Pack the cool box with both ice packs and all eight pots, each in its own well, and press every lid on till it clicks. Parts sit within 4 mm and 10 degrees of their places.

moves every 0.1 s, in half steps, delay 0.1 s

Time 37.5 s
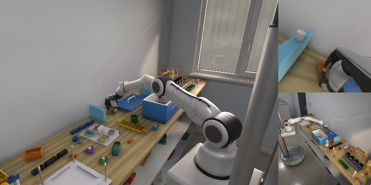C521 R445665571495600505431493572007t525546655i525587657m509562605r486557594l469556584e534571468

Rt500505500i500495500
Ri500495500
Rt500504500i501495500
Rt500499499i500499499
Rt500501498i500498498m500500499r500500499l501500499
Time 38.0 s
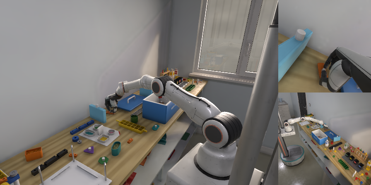C521 R445664571496600505431494572001t525550654i526582656m509562605r486557594l470556584e533571468

Rt500502498i500497498m500500496r500500496l501500497
R501494498t500503499m500499495l501500496
R501488498m500500495r500500496
R501480498i500498499m500500496r500501496l500501497
R502478499t500503499i500497499m500500496l500501497
R502484499t501504499m500500496r500501496l500501497
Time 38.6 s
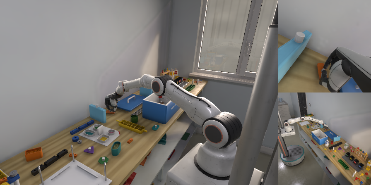C521 R445661572496600505431493572000t524551654i526580656m509562598r486557587l470557579e534569468

R502492499i501496499m500500496r499501496l500501497
Rt501505498i501495498m500500496r499501496l500501497
Rm500501496r499501497l500501497
Rt501506498i501494498m500501497r500501497l500501497
Rm500501497r500502498
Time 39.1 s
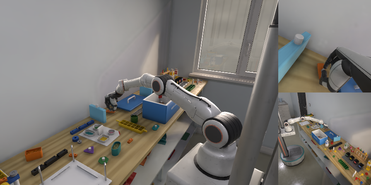C521 R445661572496600505431494572000t525552654i526580657m509562591r486559582l469559574e534569468

Rm500501498r500502498
R501496496
hold
hold
hold
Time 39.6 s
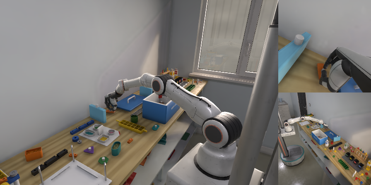C521 R445660571496600505431493572000t525552655i526580657m509563589r486560580l469559573e534569468

R502472499
R501438498500498500500
R499400496502494501500
R497384489500492500500
R489376474498490499500
